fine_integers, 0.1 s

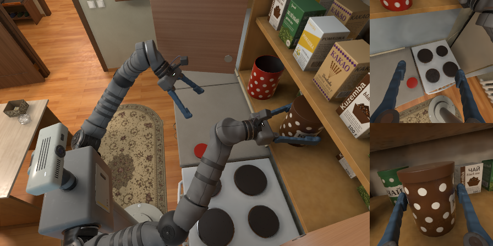R 849 -111 1524, 99 -12 1, -12 -99 0, 124. L 560 127 1458, 55 -41 -73, -59 -81 1, 124. Camera 412 -389 2040, 12 59 -80, 97 -25 -4
84854,-11092,152411,21526,-1278,21634,12400,56049,12702,145755,25879,-8403,10171,12375

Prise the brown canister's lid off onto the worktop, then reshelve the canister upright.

84832,-11069,152391,21526,-1273,21645,8400,56052,12706,145751,25878,-8400,10168,12375
